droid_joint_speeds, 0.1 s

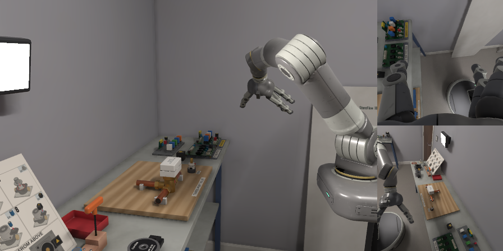R joints -43 49 -111 119 12 55 106, 341 -399 1165, -13 -65 -75, -97 23 -3, 152, tips 0 -93 176, 30 125 157, 0 90 178, -30 125 157. Torso joints 724. Base. Camera 443 1036 1379, 16 -96 -21, -99 -16 -1

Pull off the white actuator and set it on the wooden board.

[0.31, -0.17, 0.11, -0.12, 0.40, 0.21, -0.44, 0.00, 0.000, 0.000, 0.000, 0.000, 0.000, 0.000, 0.000, 0.000, 0.000, 0.000, 0.000, 0.000, -0.006, 0.000, 0.000, 0.00]
